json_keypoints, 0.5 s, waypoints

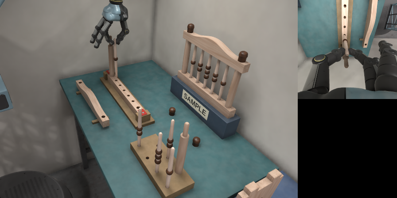R 685 74 287, -8 1 -100, -99 13 8, 4, tips 0 -17 174, 30 99 175, 0 10 177, -30 99 175. Base. Camera 145 -923 758, 49 64 -59, 81 -59 4
{"arm": {"points": [694.3, 72.0, 406.5, 696.5, 72.2, 285.9, 672.6, 75.4, 287.9], "thumb": [0.0, -17.0, 174.2], "index": [30.3, 99.2, 174.9], "middle": [0.0, 10.5, 176.9], "ring": [-30.3, 99.1, 174.9]}, "base": [0.0, 0.0, 0.000]}

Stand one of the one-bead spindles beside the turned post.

{"arm": {"points": [696.5, 70.1, 373.1, 695.2, 71.7, 252.7, 675.4, 74.3, 254.6], "thumb": [0.0, 14.8, 156.3], "index": [30.3, 99.0, 175.0], "middle": [0.0, -37.6, 141.9], "ring": [-30.3, 98.9, 175.1]}, "base": [-0.1, 0.0, 0.000]}
